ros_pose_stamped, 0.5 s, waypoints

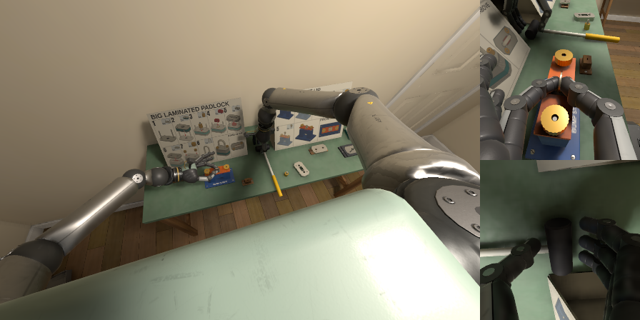R 591 -274 886, 2 0 -100, 100 -4 2, 45, tips 0 -32 145, 23 31 146, 0 30 147, -23 30 147. L 482 -7 952, 6 -94 -34, -100 -5 -3, 0, tips 0 8 144, 23 -77 145, 0 -5 147, -23 -77 145. Base. Head -16 58. Camera 122 -20 1600, 50 -15 -85, -28 -96 0
right_pose: {position: {x: 0.5905, y: -0.2744, z: 0.8860}, orientation: {x: 0.722, y: 0.692, z: 0.010, w: 0.007}}
right_gripper: {position: 0.0447}
right_thumb: {thumb_x: 0.0000, thumb_y: -0.0322, thumb_z: 0.1448}
right_index: {index_x: 0.0230, index_y: 0.0305, index_z: 0.1463}
right_middle: {middle_x: 0.0000, middle_y: 0.0302, middle_z: 0.1466}
right_ring: {ring_x: -0.0230, ring_y: 0.0301, ring_z: 0.1467}
left_pose: {position: {x: 0.4819, y: -0.0068, z: 0.9518}, orientation: {x: 0.586, y: -0.573, z: 0.424, w: 0.385}}
left_gripper: {position: 0.0000}
left_thumb: {thumb_x: 0.0000, thumb_y: 0.0075, thumb_z: 0.1442}
left_index: {index_x: 0.0230, index_y: -0.0772, index_z: 0.1452}
left_middle: {middle_x: 0.0000, middle_y: -0.0054, middle_z: 0.1465}
left_ring: {ring_x: -0.0230, ring_y: -0.0772, ring_z: 0.1450}
base: {forward: 0.0000, left: 0.0000, turn_left: 0.000}
head: {pan: -0.286, tilt: 1.021}

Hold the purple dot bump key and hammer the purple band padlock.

right_pose: {position: {x: 0.5892, y: -0.2751, z: 0.8720}, orientation: {x: 0.722, y: 0.692, z: 0.011, w: 0.008}}
right_gripper: {position: 0.0440}
right_thumb: {thumb_x: 0.0000, thumb_y: -0.0313, thumb_z: 0.1448}
right_index: {index_x: 0.0230, index_y: 0.0299, index_z: 0.1463}
right_middle: {middle_x: 0.0000, middle_y: 0.0294, middle_z: 0.1466}
right_ring: {ring_x: -0.0230, ring_y: 0.0294, ring_z: 0.1466}
left_pose: {position: {x: 0.4814, y: -0.0068, z: 0.9519}, orientation: {x: 0.586, y: -0.573, z: 0.424, w: 0.385}}
left_thumb: {thumb_x: 0.0000, thumb_y: -0.0116, thumb_z: 0.1341}
left_index: {index_x: 0.0230, index_y: -0.0776, index_z: 0.1449}
left_middle: {middle_x: 0.0000, middle_y: 0.0285, middle_z: 0.1226}
left_ring: {ring_x: -0.0230, ring_y: -0.0773, ring_z: 0.1449}
base: {forward: 0.0000, left: -0.0002, turn_left: 0.000}
head: {pan: -0.284, tilt: 1.019}
